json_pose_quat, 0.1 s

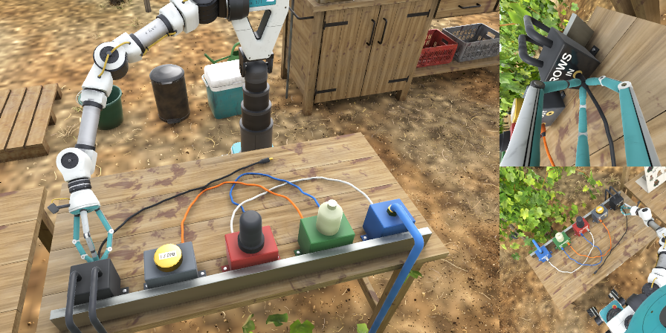R 740 -652 812, 80 10 -59, -59 -8 -80, 9, tips 0 -11 197, 10 7 198, -8 5 199. Base. Camera 1381 -362 1705, -70 16 -69, 24 97 -1
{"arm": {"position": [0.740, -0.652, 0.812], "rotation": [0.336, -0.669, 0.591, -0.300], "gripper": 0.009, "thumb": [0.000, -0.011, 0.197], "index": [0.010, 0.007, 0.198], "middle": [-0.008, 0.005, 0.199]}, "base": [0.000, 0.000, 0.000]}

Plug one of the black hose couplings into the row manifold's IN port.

{"arm": {"position": [0.754, -0.652, 0.816], "rotation": [0.338, -0.668, 0.591, -0.301], "gripper": 0.000, "thumb": [0.000, -0.006, 0.195], "index": [-0.006, -0.004, 0.191], "middle": [0.011, -0.005, 0.191]}}
